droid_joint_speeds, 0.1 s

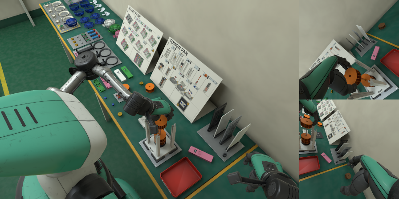R joints 116 89 -85 109 106 -76 -11, 448 -363 333, 0 0 -100, 84 54 1, 66, tips 15 6 124, 24 87 125, 7 87 125, -10 40 66, -21 39 60. L joints 99 29 -79 124 60 -98 75, 416 -1 258, 3 11 -99, -98 22 0, 49, tips 15 -14 124, 23 -77 126, 6 -78 126, -10 -40 61, -21 -40 55. Torso joints 245. Base. Camera 102 -333 985, 38 48 -79, 76 -65 -4

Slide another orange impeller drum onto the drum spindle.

[0.00, 0.00, 0.00, 0.00, 0.00, 0.00, 0.00, 0.30, 0.000, 0.000, 0.000, 0.000, 0.000, 0.000, 0.000, 0.000, 0.000, 0.000, 0.000, 0.000, 0.000, 0.000, 0.000, 0.00, 0.00, 0.00, 0.00, 0.00, 0.00, 0.00, 0.64, 0.000, 0.000, 0.000, 0.000, 0.000, 0.000, 0.000, 0.000, 0.000, 0.000, 0.000, 0.000, 0.000, 0.000, 0.000, 0.000, 0.000, 0.000, 0.00]
